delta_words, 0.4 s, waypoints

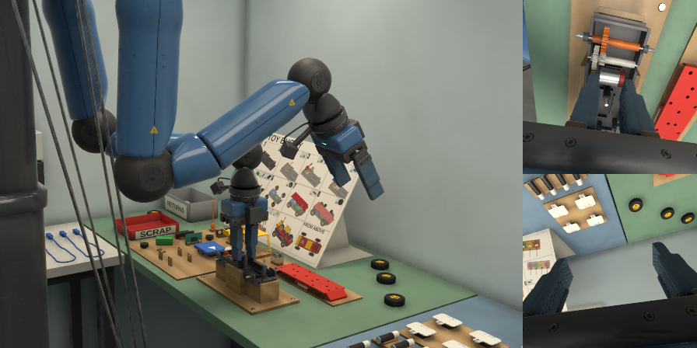R 185 300 1232, 45 86 22, -45 0 89, 94. L -27 514 1447, 0 100 0, 82 0 57, 26. Base. Camera 595, 1 23 97, 100 -2 0

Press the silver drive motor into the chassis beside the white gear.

R right 0 L down 1 open 15 B500500500
